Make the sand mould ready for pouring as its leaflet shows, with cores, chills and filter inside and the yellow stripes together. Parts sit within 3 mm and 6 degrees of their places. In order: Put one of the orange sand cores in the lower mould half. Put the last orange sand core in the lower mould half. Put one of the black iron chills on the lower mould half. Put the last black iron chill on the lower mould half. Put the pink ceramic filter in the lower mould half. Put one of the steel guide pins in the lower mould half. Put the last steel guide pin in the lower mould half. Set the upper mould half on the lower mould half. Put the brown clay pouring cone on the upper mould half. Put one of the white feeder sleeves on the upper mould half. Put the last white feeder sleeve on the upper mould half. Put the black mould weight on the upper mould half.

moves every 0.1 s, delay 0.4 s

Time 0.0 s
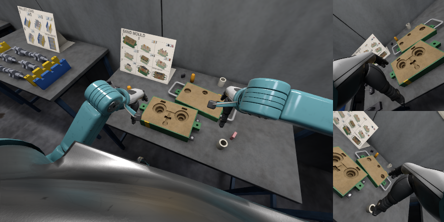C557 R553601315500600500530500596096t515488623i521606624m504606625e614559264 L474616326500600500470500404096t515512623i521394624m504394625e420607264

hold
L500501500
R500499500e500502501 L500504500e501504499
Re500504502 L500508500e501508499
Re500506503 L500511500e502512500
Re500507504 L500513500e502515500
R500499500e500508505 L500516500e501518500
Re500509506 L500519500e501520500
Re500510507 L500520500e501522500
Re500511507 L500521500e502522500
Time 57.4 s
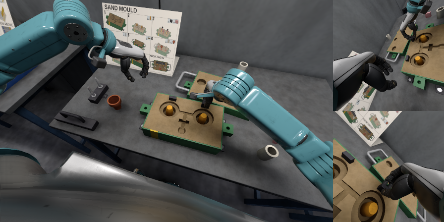C557 R543609330499600499521501598009t515534624i524558625m505556625e595582264 L476582339500600500421500439026t515474624i523433625m506433625e392554300

R500502500
hold
hold
R500500500
hold
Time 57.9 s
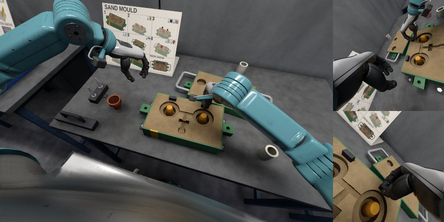C557 R543611330499600500521501598009t515534624i524558625m505556625e595583263 L476582339500600500421500439026t515474624i523433625m506433625e392554300

hold
hold
R500500500
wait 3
Rt500519493m500488494
Rt500509498i499496499m500494498
Rt500499500i500501500m499500500
Rm500501500
Rt500499500i500502500m500502500
Rt500499500i500502500m500502500
Rt500497500i500503500m500503500
Rt500495499i500505500m500507500
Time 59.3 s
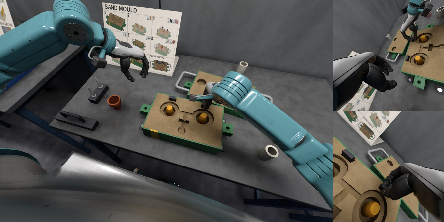C557 R543611330499600499521501598011t515532625i523559625m505557625e594582263 L476582339500600500421500439026t515474624i523433625m506433625e392554300

Rt500497500i500505500m501506500
Rt500499500
hold
R500495500
R500487500
R503481499500498500500
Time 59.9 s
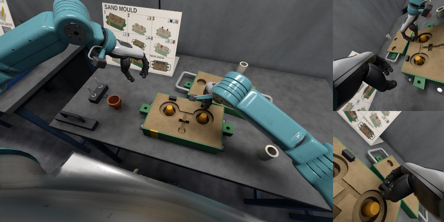C557 R543611330499600499521501598023t515527624i524565625m505565625e594582263 L476582339500600500421500439026t515474624i523433625m506433625e392554300

R508480496500494500500
R520484491500489499500t500498500i500503500m501503500
R533490486500484499500
R541498483500482500500i500502500
R543502482500481501500m500501500
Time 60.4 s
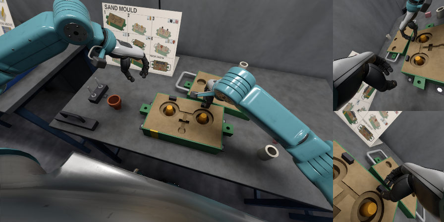C557 R543605330499600499519501598023t515527625i524566625m506565625e596580264 L476582339500600500421500439026t515474624i523433625m506433625e392554300

R544505481500480500500
R544505481500480500500
R544506481500481500500
R544506482500481500500
R544506482500481500500
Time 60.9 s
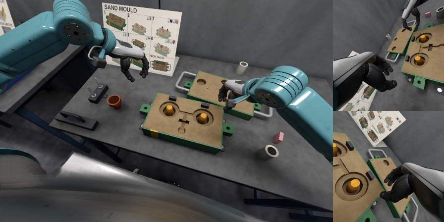C557 R559602323499600499493500600028t515526625i524568625m507568625e612577251 L476582339500600500421500439026t515474624i523433625m506433625e391554300

R544506482500480500500
R544505481500480500500
R544506481500480500500
R543507482500481500500
R543509482500480500500
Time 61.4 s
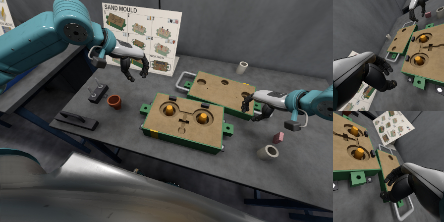C557 R584606313500600500455500590028t515526625i524568625m507568625e629566226 L476582339500600500421500439026t515474624i523433625m506433625e392554300

R539512483500481500500
R532516486500483499500
R521517491500488499500
R510516496500493499500
R503511498
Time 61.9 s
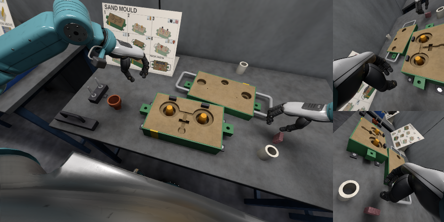C557 R607609303500600500427500569028t515526625i524568625m507568625e632561218 L476582339500600500421500439026t515474624i523433625m506433625e392554300

R500505499499499500500
hold
hold
R500502500
R500508501e500499501
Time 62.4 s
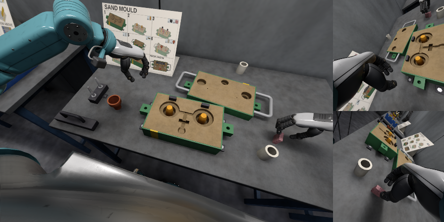C557 R615616300500600500418500557028t515526625i524568625m507568625e631563218 L476582339500600500421500439026t515474624i523433625m506433625e392554300

R501514501
R501515501
R500514501
R500509500
hold
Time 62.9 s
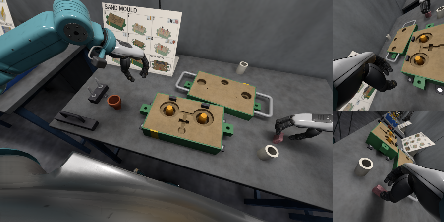C557 R615619300500600500418500557028t515526625i524568625m507568625e631563219 L476582339500600500421500439026t515474624i523433625m506433625e392554300

hold
Rt500504500i500498500m500497500
Rt500506500i500495500m500495500
Rm500495500
Rt500505500i500495500m500495500
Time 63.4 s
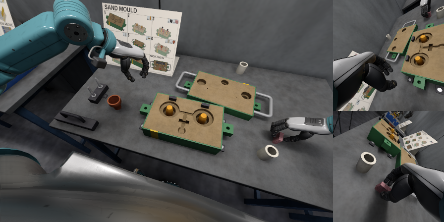C557 R615623300500600500418500557028t515526625i524568625m507568625e630565220 L476583339500600500421500439026t515474624i523433625m506433625e392554300

Rt500505500i500495500m500495500
Rt500505500i500495500m500495500
Rt500505500i500495500m500495500
Rt500504499i500498499m500498499
Rt501512496i499495498m499495497
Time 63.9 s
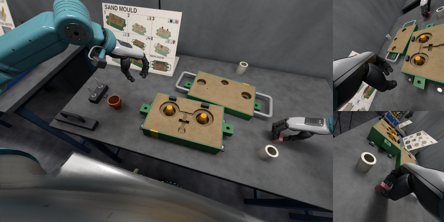C557 R615623300500600500418500557014t515533625i524562625m507561625e630565220 L476583339500600500421500439026t515474624i523433625m506433625e392554300

Rt502520492i498492496m499492495
Rt502522491i498491496m499490495
Rt502521492i498490497
hold
hold
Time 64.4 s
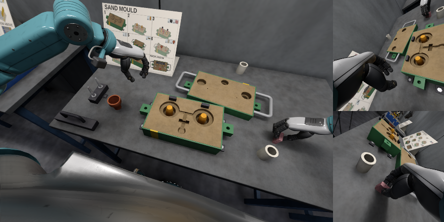C557 R615623300500600500418500557009t515535624i524560625m506559625e630565220 L476583339500600500421500439026t515474624i523433625m506433625e392554300

R499491500500502500500i499489496
R497481501500505500500
R489474502500508500500
R479472503500511500500
R467472504500515500500
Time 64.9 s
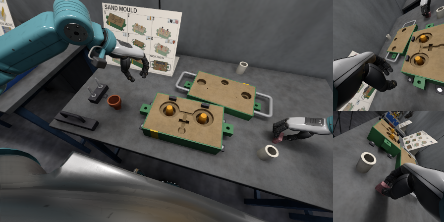C557 R615623300500600500418500557009t515536624i523560626m506559625e630565220 L476583339500600500421500439026t515474624i523433625m506433625e392554300

R456473506500517500500
R448477507500518500500
R445482507500519501500
R443485507500520501500
R443487507500520501500
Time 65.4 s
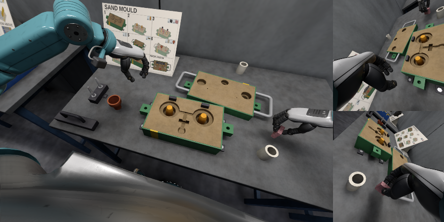C557 R602608302501600500433501574009t515536624i524559625m506559625e633559216 L476583339500600500421500439026t515474624i523433625m506433625e392554300

R443487508500519501500
R444488508500519501500
R444487508500520500500
R443487508501520500500
R443488508501520500500
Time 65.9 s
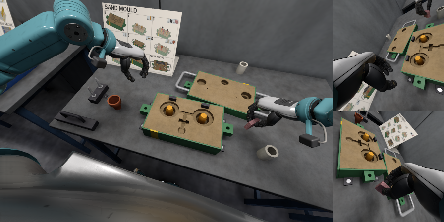C557 R573600305500600499461501592009t515536624i524559625m506559625e628566229 L476583339500600500421500439026t515474624i523433625m506433625e392554300

R443489507500519500500
R443492507499519500500e443499557
R444497507500519500500e447486552
R452504506500517500500e456480540
R462510505500514500500e465483528
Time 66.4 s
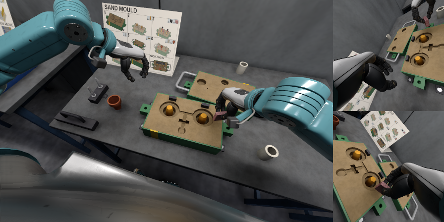C557 R543594309500600500495500600009t515536624i524559625m506559625e606577259 L476583339500600500421500439026t515474624i523433625m506433625e392554300

R475518503500510500500e477490515
R487525502500508500500e488496507
R495523501500505501500e498498502
R499517500e502499500
R500509500
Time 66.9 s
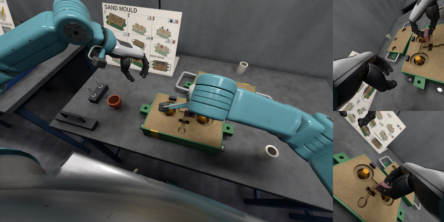C557 R521597312501600500523500597009t515536624i524559625m506559625e585569277 L476582339500600500421500439026t515474624i523433625m506433625e392554300

hold
hold
hold
R500500499
R501501498501500502500e504497499
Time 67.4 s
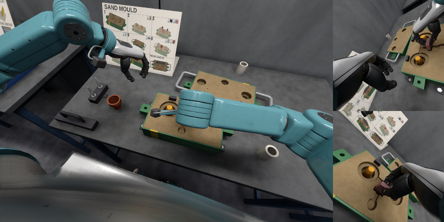C557 R519604312500600500527500596009t515536624i524559625m506559625e584569278 L476582339500600500421500439026t515474624i523433625m506433625e392554300

R501502498502500502500e506494500
R500504499e504493501
R500505499e501496501
R500506500e501499500
R500506500
R500506500
R500506500
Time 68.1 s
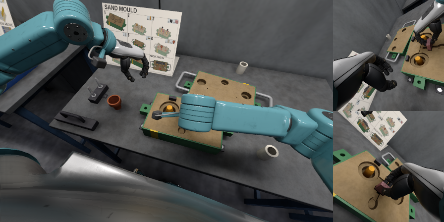C557 R519606312498600502527499596009t515536624i524559625m506559625e586567278 L476583339500600500421500439026t515474624i523433625m506433625e392554300

R500506500
R500506500
R500506500
R500504500
R500502500
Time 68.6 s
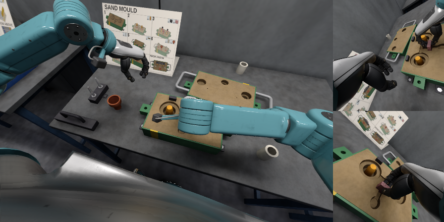C557 R520609312498600502527499596009t515536624i524559625m506559625e586568277 L476583339500600500421500439026t515474624i523433625m506433625e392554300

hold
hold
Rt501510497i499494498m500495498
Rt501500500i500500501m500499500
Rt500499500i500501500m500501500
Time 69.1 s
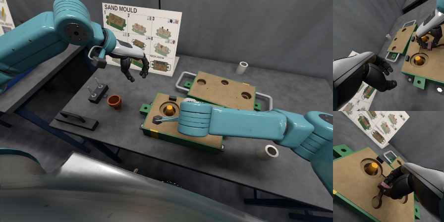C557 R519611312498600502527499596009t515536624i524559625m506559625e586569277 L476583339500600500421500439026t515474624i523433625m506433625e392554300

Rt500499500i500502500m500502500
Rt500499500i500502500m500502500
Rt500498500i500503500m500503500
Rt500494500i500505500m500505500
Ri500504500m500504500
Rt500497500m500502500
hold
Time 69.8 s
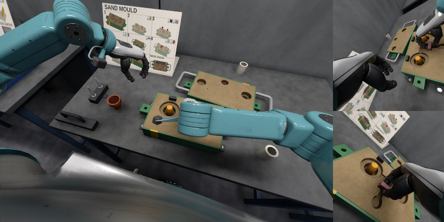C557 R519611312498600502527499596014t515533625i524562626m506562625e586569277 L476583339500600500421500439026t515474624i523433625m506433625e392554300

R500495500 L496501501
R500486500 L488503503
R503479502 L476505505
R508476504500501500500e507483505 L462508508500501500500
R520478508t500498500i500502500m500502500e518479501 L453511510
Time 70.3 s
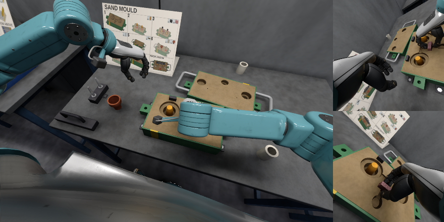C557 R519611311498600502527499596023t515528625i524566626m506566625e586569277 L476583339500600500421500439026t515474624i523433625m506433625e391554299

R535482514500502500500e529481493 L449512511500501500500
R547487519499502500500e537485485 L448512511500501500500
R551491522499502500500e538488481 L448512511500502500500
R552493523500502499500e536489479 L447512511
R553494522500502499500e533490477 L447513511
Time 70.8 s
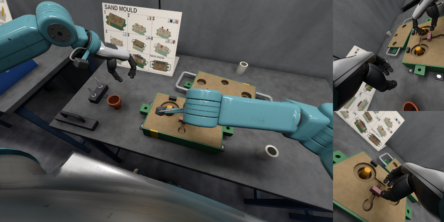C557 R523601313498600502528499596024t515528625i524566626m506566625e590563278 L462586342500600500420500440026t515474624i523433625m506433625e382548289

R554495522500502499500e529490477 L448514511500501500500
R553495522500502500500e525491478 L451515511500502501500
R553495522500502500500e521491480 L457517509
R553495522500502500500e518492482 L467519507
R553495522500503499500e514491486 L478519504500501500500
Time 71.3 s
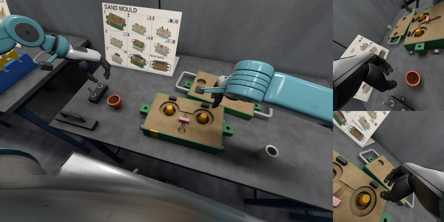C557 R549596324499600501531500595027t515526625i524568626m506568625e608556268 L434592348500600500419500442026t515474624i523433625m506433625e375536276

R553495522 L490517502
R553494523500502500500 L497511501
R554494522500502500500 L500505500
R553495522501503500500
R552495521501503499500
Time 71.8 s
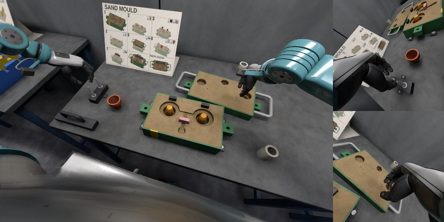C557 R577594336499600500535500594027t515526625i524568626m506568625e619552259 L415601352500600500417500444026t515474624i523433625m506433625e374535275

R547495520
R540496517500501499500
R530497513
R520498509501501500500
R512499505
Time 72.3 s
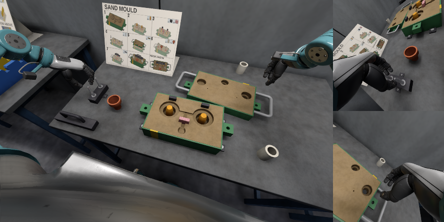C557 R607591349500600500539500592027t515526625i524568626m506568625e621548257 L414604352500600500417500444026t515474624i523433625m506433625e374536275

hold
hold
R500500500
hold
L500502500
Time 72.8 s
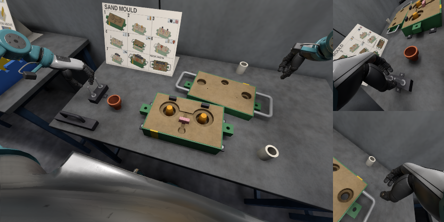C557 R619590354500600500540500592027t515526625i524568626m506568625e619548259 L414604352500600500417500444026t515474624i523433625m506433625e374536275

L500509500
L500518500
L500522500
L500521500
L500518500
L500515500
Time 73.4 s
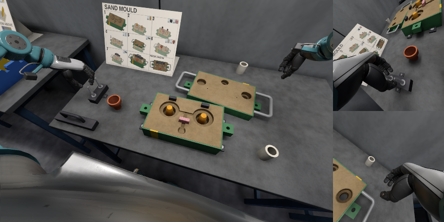C557 R619590354500600500540500592027t515526625i524568626m506568625e619548259 L414605352500600500417500444026t515474624i523433625m506433625e374536275

L500509499
hold
L500500500
Lt500497500i500503500m500502500
Lt500495500i500505500m500505500
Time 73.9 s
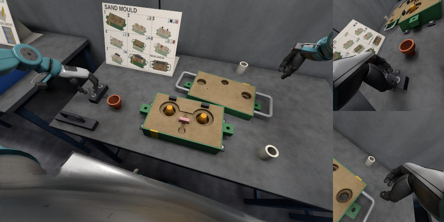C557 R619590354500600500540500592027t515526625i524568626m506568625e620548259 L414615352500600500417500444026t515474624i523433625m506433625e375540278

Li500505500
Lt500496500i500505500m500505500
Lt500497500i500505500m500505500
Lt500497500i500505500m500505500
Lt500496500i500506500m500505500
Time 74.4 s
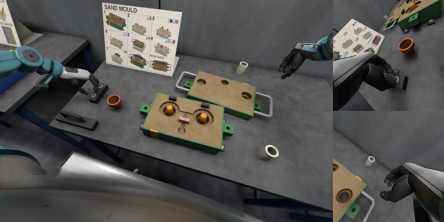C557 R619590354500600500540500592027t515526625i524568626m506568625e620548259 L414616352500600500417500444019t515471624i523436626m506436625e375540278

Lt500496500i500506500m500505500
Lt500496500i500506500m500505500
Lt500499500i500502500m500501500
Lt500495498i499502498m500502498
Lt501491497i499504498m500503498
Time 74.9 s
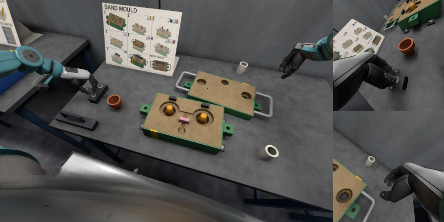C557 R619590354500600500540500592027t515526625i524568626m506568625e620548259 L414616352500600500417500444007t515466624i524444626m506443625e375540278

Lt501489497i499504498m500504498
Lt501491497i499505498m500504498
Lt501490497i499506498m500506498
hold
hold
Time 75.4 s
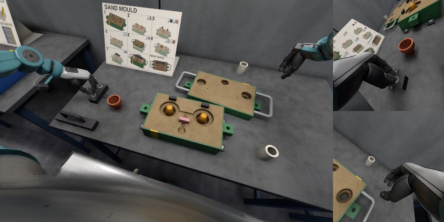C557 R619590354500600500540500592027t515526625i524568626m506568625e620548259 L414616352500600500417500444004t515464624i524446626m506444625e375540278

L500491500
L501481500
L502472499
L506470498500501500500
L519472494500503500500
